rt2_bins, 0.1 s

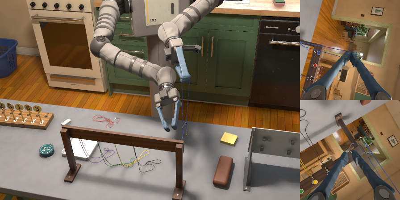R 834 -127 1014, 95 -13 -30, 25 89 39, 13. L 841 -71 1235, 98 0 -21, 21 0 98, 0. Camera 1907 -356 1965, -79 12 -60, 18 98 -5

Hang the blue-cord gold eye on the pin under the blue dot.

0 125 130 127 162 128 114 228 128 128 128 128 128 128 255
